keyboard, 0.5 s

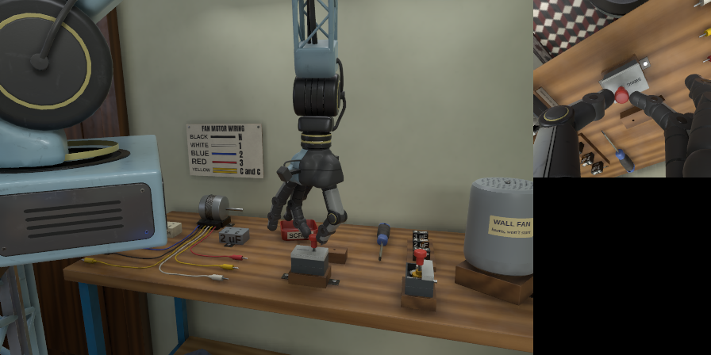R 88 292 794, -3 100 3, -65 -4 76, 20, tips 0 -23 174, 30 95 176, 0 21 176, -30 107 171. Base. Camera 403, -1 21 98, 100 3 0

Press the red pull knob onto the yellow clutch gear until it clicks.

> d1 r21 z25 thumb 0 -11 2 index 0 24 -14 middle 0 12 2 ring 0 14 -11
